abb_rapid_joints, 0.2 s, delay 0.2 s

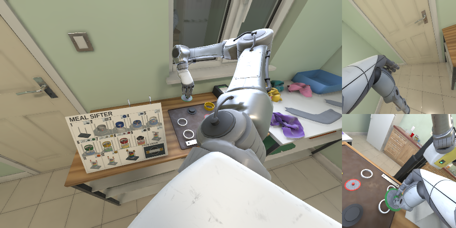R joints 53 101 -73 83 -56 105 28, 380 -567 214, 0 0 -100, -82 58 0, 0, tips 17 39 134, 18 62 136, 7 49 68, -11 47 60. L joints 14 81 20 132 80 -94 42, 490 448 372, 0 0 -100, -100 0 0, 104, tips 9 10 133, 25 -112 135, 6 -113 135, -11 -113 131. Torso joints 704. Base. Head -51 45. Camera 104 -64 625, 44 -55 -71, -78 -62 0
T_ROB_R: MoveAbsJ [53.4,100.7,-72.9,82.6,-56.4,104.7,27.5], vmax, fine, tool0;
T_ROB_R: g_MoveTo 0.4;
T_ROB_R: Set_thumb [16.6,38.6,133.9];
T_ROB_R: Set_index [17.8,61.8,135.5];
T_ROB_R: Set_middle [7.3,48.6,67.8];
T_ROB_R: Set_ring [-10.9,47.1,60.1];
T_ROB_L: MoveAbsJ [14.5,81.3,19.8,132.1,80.0,-94.1,42.3], vmax, fine, tool0;
T_ROB_L: g_MoveTo 103.7;
T_ROB_L: Set_thumb [8.8,9.9,133.1];
T_ROB_L: Set_index [24.9,-112.5,134.8];
T_ROB_L: Set_middle [6.5,-112.6,135.3];
T_ROB_L: Set_ring [-11.4,-113.3,131.3];
Set_torso [703.6];
Set_base [0.0,0.0,0.0];
Set_head [-51.5,45.1];

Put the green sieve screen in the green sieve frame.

T_ROB_R: MoveAbsJ [64.3,88.2,-72.3,72.9,-57.3,111.9,36.2], vmax, fine, tool0;
T_ROB_R: g_MoveTo 0.3;
T_ROB_R: Set_thumb [17.4,48.3,131.1];
T_ROB_R: Set_index [18.5,52.7,132.3];
T_ROB_R: Set_middle [7.3,48.1,68.1];
T_ROB_R: Set_ring [-10.9,46.5,60.4];
T_ROB_L: MoveAbsJ [14.4,81.2,20.0,132.1,80.0,-94.1,42.3], vmax, fine, tool0;
Set_base [0.0,0.1,0.0];
Set_head [-51.3,45.0];
